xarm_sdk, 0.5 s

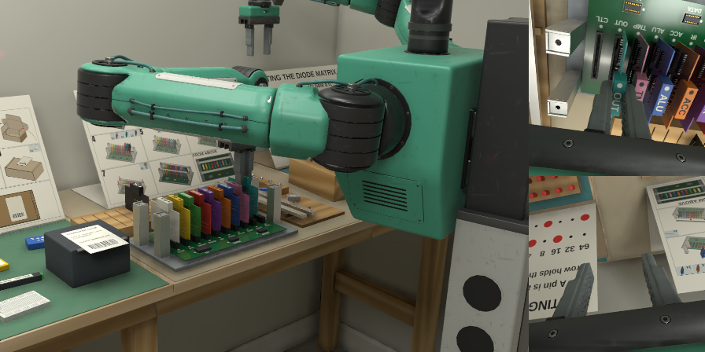R 684 -363 347, 0 -1 -100, 21 98 -1, 50. L 437 25 119, 0 1 -100, 22 98 1, 11. Base. Camera -395 1143 549, 55 -79 -29, -82 -58 3
right.set_servo_cartesian([683.5, -363.1, 347.0, -179.6, -0.2, 167.8])
right.set_gripper_position(390)
left.set_servo_cartesian([436.6, 25.1, 118.9, 179.6, 0.2, 167.5])
left.set_gripper_position(82)
base.move(0.0, 0.0, 0.0)

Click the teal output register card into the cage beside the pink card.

right.set_servo_cartesian([683.4, -363.1, 347.0, -179.6, -0.2, 167.8])
left.set_servo_cartesian([438.5, 21.9, 115.8, 180.0, 0.0, 167.5])
left.set_gripper_position(0)
base.move(0.1, 0.0, 0.0)
